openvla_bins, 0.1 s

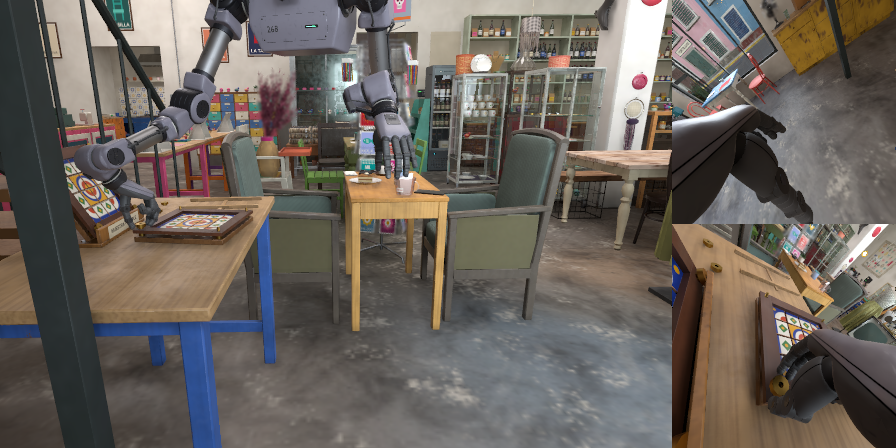R -568 -4 1246, 1 96 27, 63 -21 75, 33, tips 15 23 125, 23 71 126, 5 71 125, -11 40 66, -27 38 60. L 121 -133 1051, 1 96 27, -20 -26 94, 96, tips 15 12 123, 26 -105 124, 5 -106 125, -16 -106 122, -40 -102 103. Base. Camera 1162, -1 -96 -27

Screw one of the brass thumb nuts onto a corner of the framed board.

128 128 128 128 128 128 70 128 130 128 128 125 128 128 126 128 128 128 128 128 128 128 128 128 128 128 128 128 255 128 128 128 128 128 128 128 128 128 128 128 128 128 128 128 128 128 128
